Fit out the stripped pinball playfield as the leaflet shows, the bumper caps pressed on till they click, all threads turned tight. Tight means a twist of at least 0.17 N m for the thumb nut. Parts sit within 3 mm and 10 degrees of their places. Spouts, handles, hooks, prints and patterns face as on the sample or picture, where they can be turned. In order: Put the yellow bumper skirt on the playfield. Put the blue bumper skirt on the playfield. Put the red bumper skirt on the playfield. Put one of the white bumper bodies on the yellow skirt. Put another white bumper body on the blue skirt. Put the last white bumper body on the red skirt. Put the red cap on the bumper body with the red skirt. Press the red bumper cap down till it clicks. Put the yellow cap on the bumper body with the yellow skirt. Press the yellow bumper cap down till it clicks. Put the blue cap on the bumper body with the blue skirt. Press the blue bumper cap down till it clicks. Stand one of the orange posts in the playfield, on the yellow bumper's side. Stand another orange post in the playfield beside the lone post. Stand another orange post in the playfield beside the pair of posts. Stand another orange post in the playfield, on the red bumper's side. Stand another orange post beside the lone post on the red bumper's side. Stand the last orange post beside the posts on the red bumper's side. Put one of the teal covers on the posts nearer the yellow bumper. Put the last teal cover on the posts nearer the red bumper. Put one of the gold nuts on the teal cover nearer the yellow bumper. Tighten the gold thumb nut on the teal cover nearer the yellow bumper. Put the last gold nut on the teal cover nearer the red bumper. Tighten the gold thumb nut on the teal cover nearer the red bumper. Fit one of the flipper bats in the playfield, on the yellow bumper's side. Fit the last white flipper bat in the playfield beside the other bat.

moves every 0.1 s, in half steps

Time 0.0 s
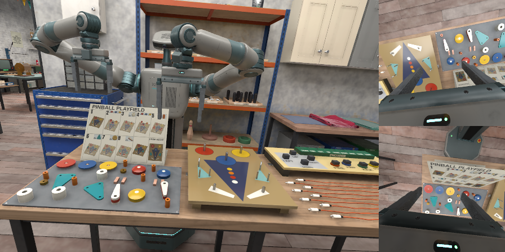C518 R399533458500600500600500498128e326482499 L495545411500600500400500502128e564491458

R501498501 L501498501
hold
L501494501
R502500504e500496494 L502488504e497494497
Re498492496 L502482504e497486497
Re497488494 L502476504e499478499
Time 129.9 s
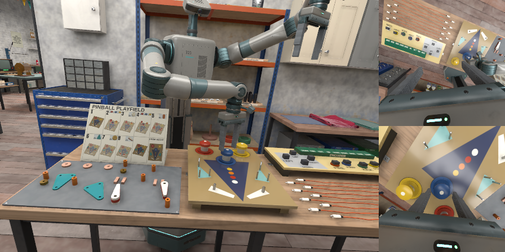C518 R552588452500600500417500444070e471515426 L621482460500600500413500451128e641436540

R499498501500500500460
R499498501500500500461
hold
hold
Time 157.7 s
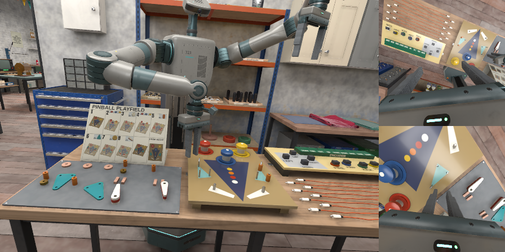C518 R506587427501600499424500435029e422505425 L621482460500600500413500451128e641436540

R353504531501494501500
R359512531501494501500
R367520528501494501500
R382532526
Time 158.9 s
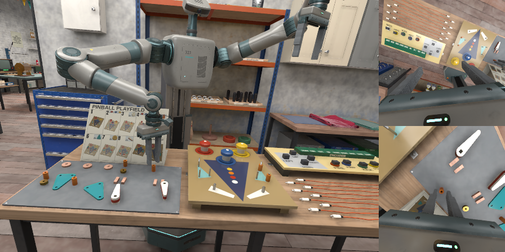C518 R469603434501600500428500431029e389504440 L621482460500600500413500451128e641436540

R500502503
hold
hold
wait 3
R503498503
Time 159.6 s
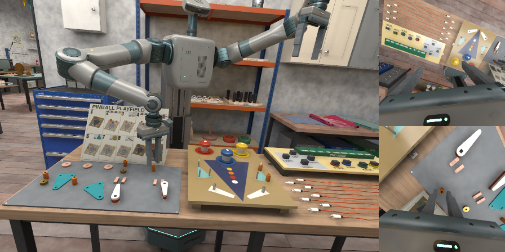C518 R468603434501600500428500431029e389505440 L621482460500600500413500451128e641436540

R506498503
hold
hold
hold
hold
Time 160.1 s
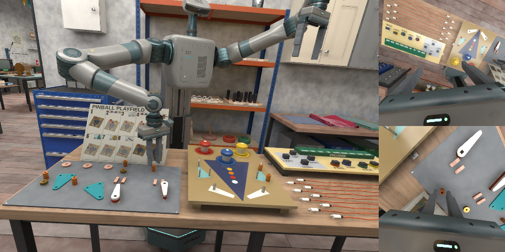C518 R469603434501600500428500431029e390505440 L621482460500600500413500451128e641436540

R499510501
R499522501500500503500
R499532501
R500532503
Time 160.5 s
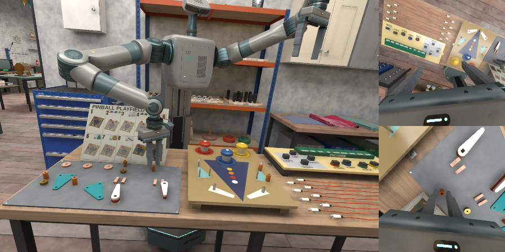C518 R469607434500600500428500431029e391506439 L621482460500600500413500451128e641436540

R500526503
R500518503
hold
hold
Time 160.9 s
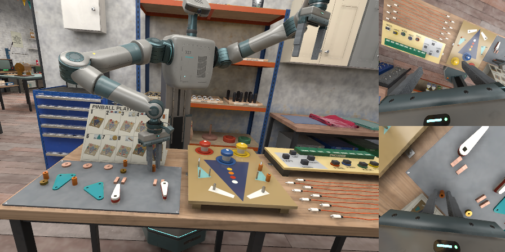C518 R469610434499600500428500431029e392508439 L621482460500600500413500451128e641436540

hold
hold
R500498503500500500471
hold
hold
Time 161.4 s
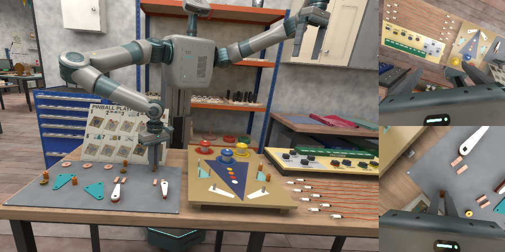C518 R469610434499600500428500431015e392508439 L621482460500600500413500451128e641436540

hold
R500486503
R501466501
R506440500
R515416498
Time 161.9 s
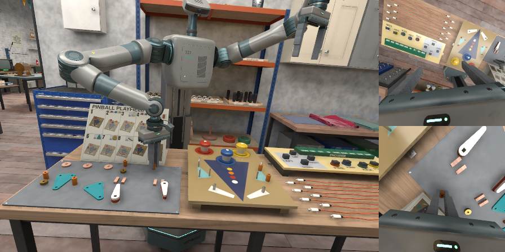C518 R469606434500600500428500431015e391507439 L621482460500600500413500451128e641436540

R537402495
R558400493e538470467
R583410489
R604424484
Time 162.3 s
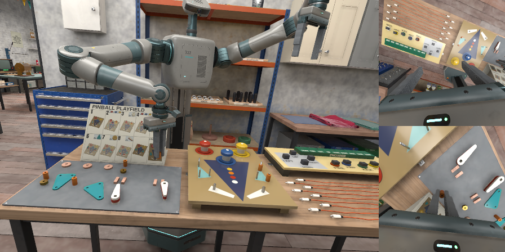C518 R477592433500600500428500431015e395502436 L620482460500600500413500451128e641436540

R621442480500500500500
R633458478
R642474477
R648486477e646512452
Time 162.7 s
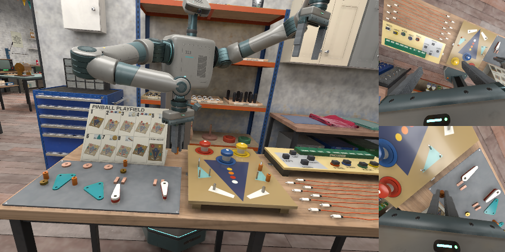C518 R496584429499600500428500431015e412503427 L621482460500600500413500451128e641436540

R650492477e651510459
R655494475
R655496475
R655496475
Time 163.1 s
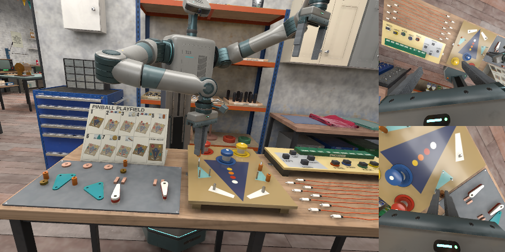C518 R519584425499600501428500431015e436504422 L621482460500600500413500451128e641436540

R653496477
R652498475
R650498477
R649500476
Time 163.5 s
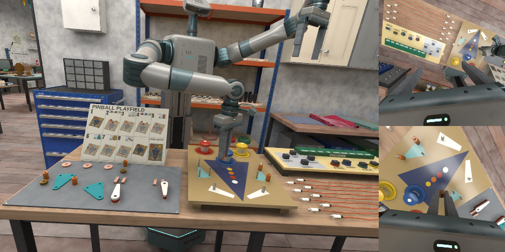C518 R543584421499600501428500431015e459506421 L621482460500600500413500451128e641436540

R642500477
R635502476
R622504478
R609508480
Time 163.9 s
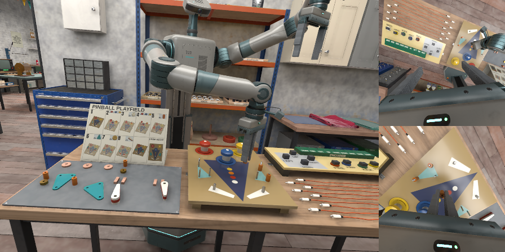C518 R565584418499600501428500431015e481506426 L621482460500600500413500451128e641436540

R586514486
R555522490
R525524493
R506518497
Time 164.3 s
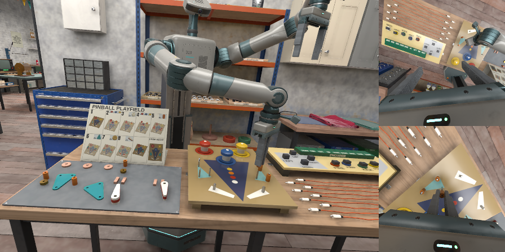C518 R576587416499600500428500431015e493507431 L621482460500600500413500451128e641436541

R500510500500500497500
hold
hold
hold
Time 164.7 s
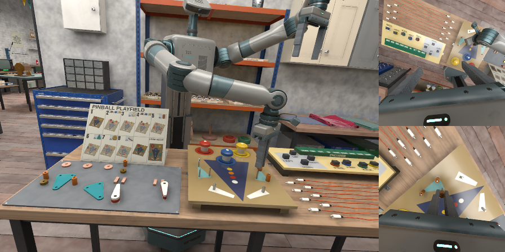C518 R577589416500600500428500431015e493508431 L621482460500600500413500451128e641436541

hold
hold
R494498500
R493498499
hold
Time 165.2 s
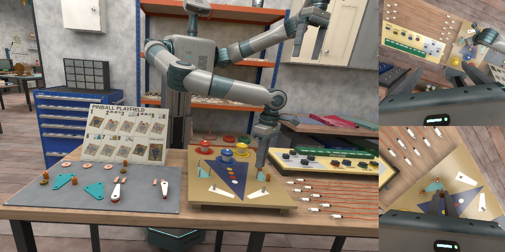C518 R577589416500600500428500431015e493508431 L621482460500600500413500451128e641436541

R494498500
hold
hold
R497504503
R497512503
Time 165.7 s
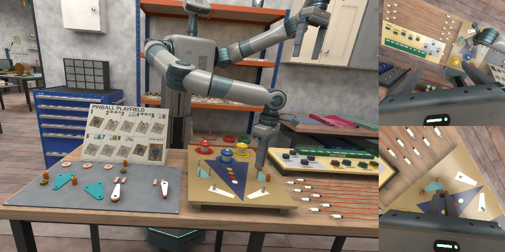C518 R576589416500600500428500431015e492508431 L621482460500600500413500451128e641436541

R497522503499500501500
R499528501
R499536501
R497544500
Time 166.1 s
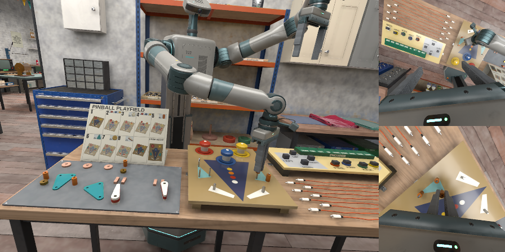C518 R576594416499600500428500431015e494510432 L621482460500600500413500451128e641436541

R497544500
R496538502
R496524502
hold
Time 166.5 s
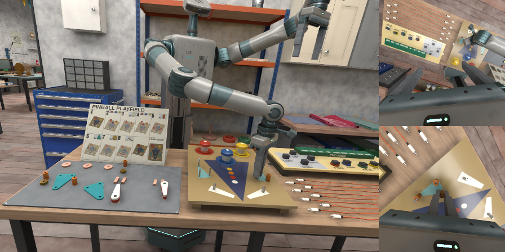C518 R576599416499600500428499431015e494514433 L621482460500600500413500451128e641436541

hold
hold
hold
R497500500500500500515
hold
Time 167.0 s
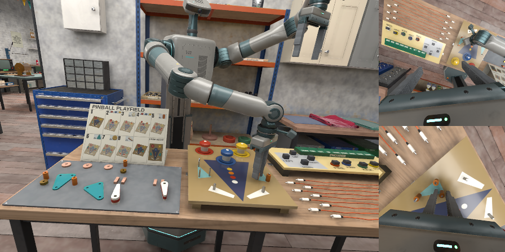C518 R576600416500600500428499431027e494514433 L621482460500600500413500451128e641436541

hold
R497498503
R497494503
R497476503
R494456500
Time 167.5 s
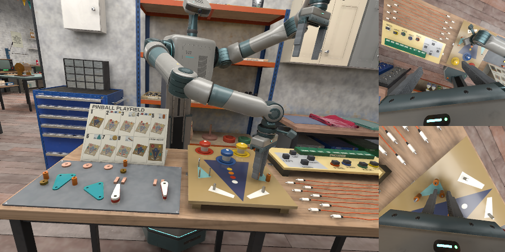C518 R576600416499600500428499431030e494514433 L621482460500600500413500451128e641436541

R476438500
R452430497
R416440494
R388458493501500499500
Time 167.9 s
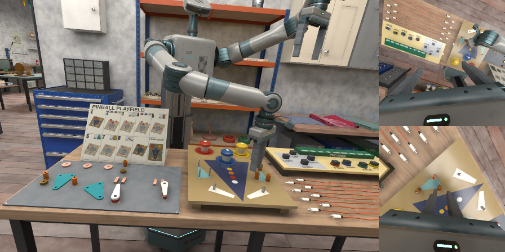C518 R571590415500600499428499431030e487509429 L621482460500600500413500451128e641436541

R364476493
R351488492
R347494493
R345498492e355488482
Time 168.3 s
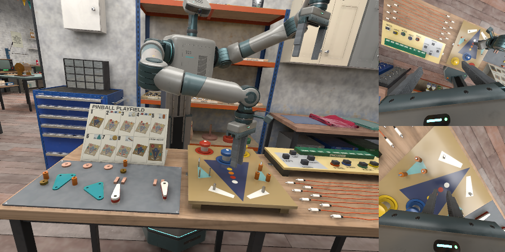C518 R550587414501600499428500431030e465508422 L621482460500600500413500451128e641436541

R345498492
R345498492
R345498492
R345500492
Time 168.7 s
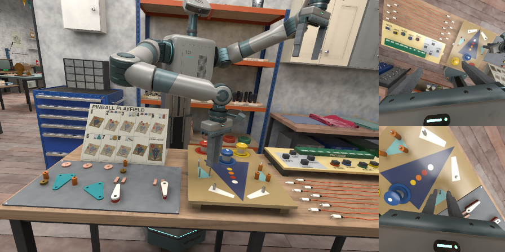C518 R529587412501600499428500431030e442505421 L621482460500600500413500451128e641436541

R345500492
R347498493
R347498493
R347498493
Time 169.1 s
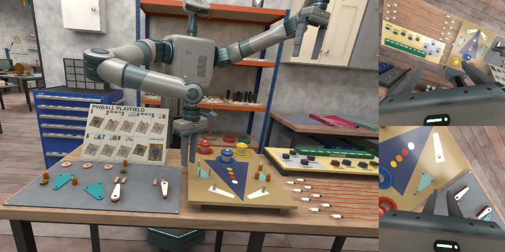C518 R503588410501600500428500431030e420503425 L621482460500600500413500451128e641436540

R348498492
R348498492e379472550
R348498492
R347498493
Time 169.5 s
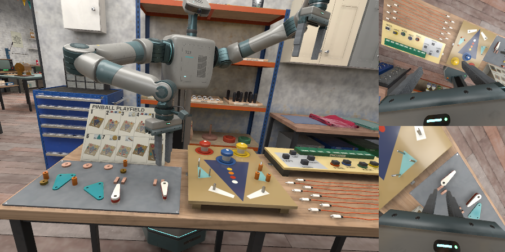C518 R479588408501600500428500431030e400500433 L621482460500600500413500451128e641436540

R348498492
R348498492
R348498492
R348498492
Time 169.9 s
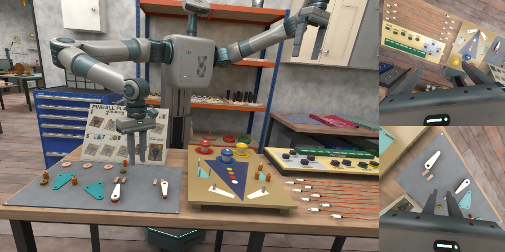C518 R459588406501600500428500431030e382495443 L621482460500600500413500451128e641436540

R347498493
R348498495
R351498492
R355502493
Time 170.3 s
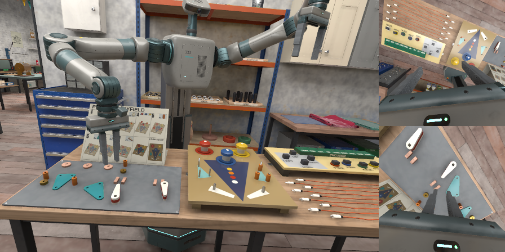C518 R432588405501600500428501431030e370491455 L620482460500600500413500451128e641436540

R361508493
R371516494
R384530494
R399542495
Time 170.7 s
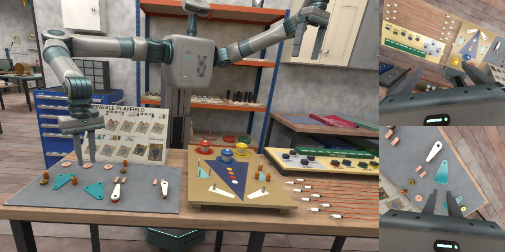C518 R412590403501600500428501431030e363487463 L620482460500600500413500451128e641436540

R423554498
R446558500
R472554501
R487542502
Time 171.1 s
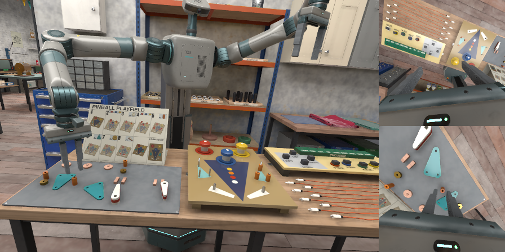C518 R402599402501600500428501431030e362488464 L620482460500600500413500451128e641436540

R496528502
R497516503
hold
hold
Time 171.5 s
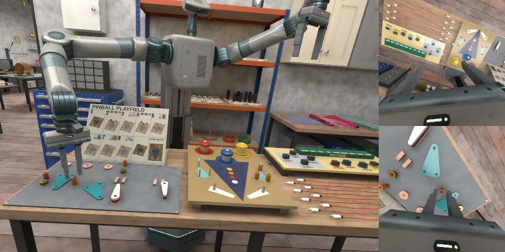C518 R401603402500600500428500431030e363489463 L621482460500600500413500451128e641436540

hold
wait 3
R503496503
R506496503
hold
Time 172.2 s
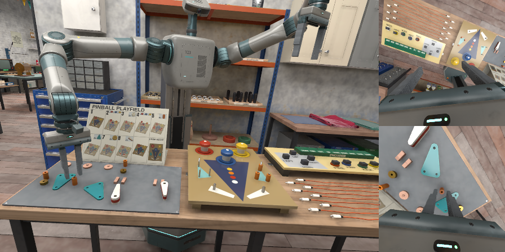C518 R401603402500600500428500431030e363489463 L620482460500600500413500451128e641436540

hold
hold
hold
R503510503
R503522503
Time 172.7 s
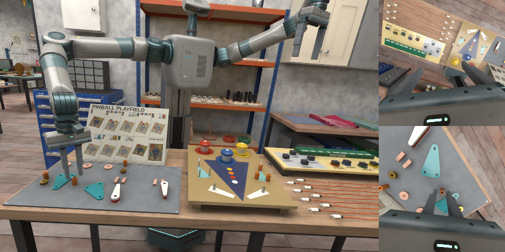C518 R401604402500600500428500431030e363489463 L620482460500600500413500451128e641436540

R500532503
R500532503
R501524501
R500514503
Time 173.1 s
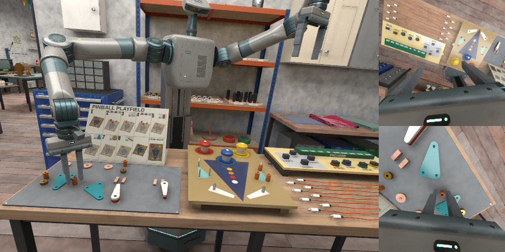C518 R402609402500600500428500431030e365491461 L621482460500600500413500451128e641436540

R500506503
R500502503
hold
hold
hold
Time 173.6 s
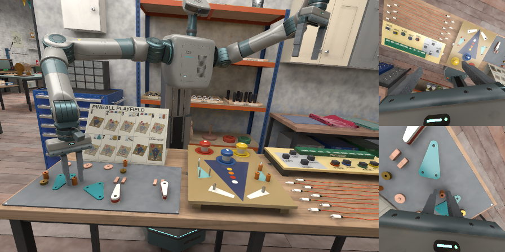C518 R401610402500600500428500431030e365492461 L621482460500600500413500451128e641436540

R501498501500500500470
hold
hold
hold
R500494503
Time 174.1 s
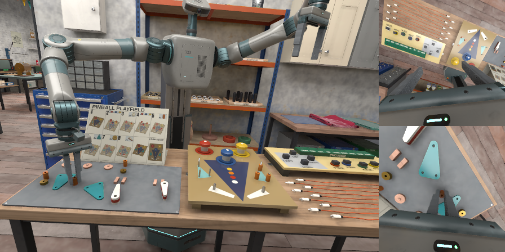C518 R401610402500600500428500431015e365492461 L621482460500600500413500451128e641436540

R502478504
R503456503
R511428502
R523408505
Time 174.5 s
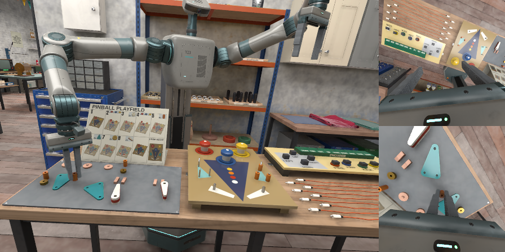C518 R402605402500600500428500431015e364490462 L620482460500600500413500451128e641436540

R544400508
R567402509
R590416511
R608430512
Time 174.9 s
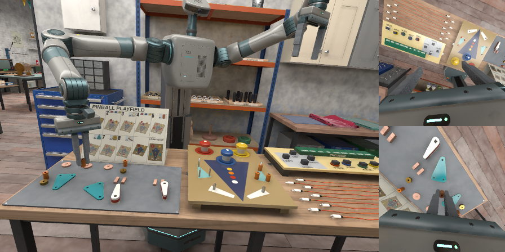C518 R410590403500600500428500431015e362487464 L620482460500600500413500451128e641436540

R624450512e533510454
R634464516e545512441
R642478516e555518434
R647486517
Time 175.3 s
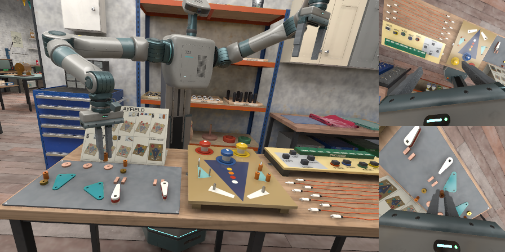C518 R433584405500600500428500431015e368489457 L621482460500600500413500451128e641436540

R648492518
R651494518
R651496518
R651498518
